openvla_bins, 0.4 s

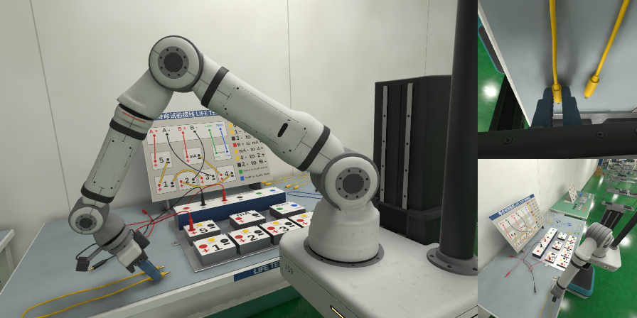R -212 288 703, 51 76 41, -52 -12 85, 11. Base. Camera 421, -7 -98 -19

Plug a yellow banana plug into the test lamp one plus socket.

130 130 130 126 125 131 52 128 128 128
